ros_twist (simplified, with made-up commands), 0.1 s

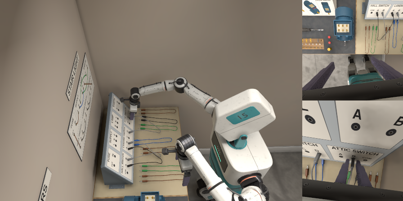R 561 -542 906, 17 -2 -99, -14 -99 0, 24. L 366 74 1229, 0 0 -100, 0 -100 0, 128. Base. Camera 580 608 2427, -9 -64 -76, -99 17 -2

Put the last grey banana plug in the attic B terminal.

right_twist: {linear: {x: -0.021, y: 0.001, z: 0.034}, angular: {x: 0.00, y: 0.00, z: 0.00}}
right_gripper: {position: 0.024}
left_twist: {linear: {x: 0.000, y: 0.000, z: 0.000}, angular: {x: 0.00, y: 0.00, z: 0.00}}
left_gripper: {position: 0.128}
cmd_vel: {linear: {x: -0.003, y: 0.001}, angular: {z: -0.01}}
